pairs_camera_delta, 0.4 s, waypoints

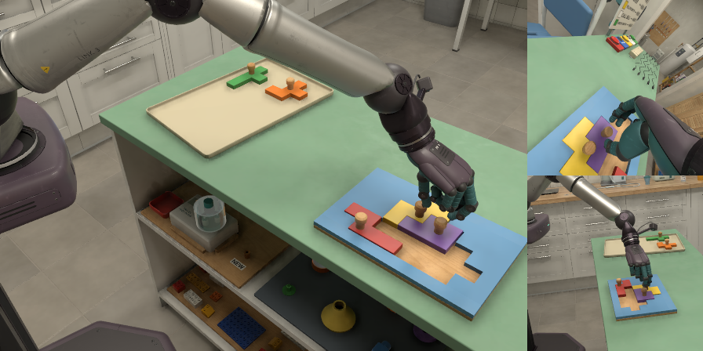R 304 51 866, 5 76 65, 84 32 -45, 31, tips 15 24 125, 24 70 126, 6 70 125, -10 40 62, -22 40 57. Base. Camera 676, -4 -77 -63

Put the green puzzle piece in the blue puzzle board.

position x=-78 y=-100 z=+100 rotation rx=-1.2 ry=-14.5 rz=-11.8 grip=+1 thumb thumb_x=+0 thumb_y=-1 thumb_z=+0 index index_x=+0 index_y=+0 index_z=+0 middle middle_x=+1 middle_y=+0 middle_z=+1 ring ring_x=+0 ring_y=+0 ring_z=+2 little little_x=+1 little_y=+0 little_z=+2
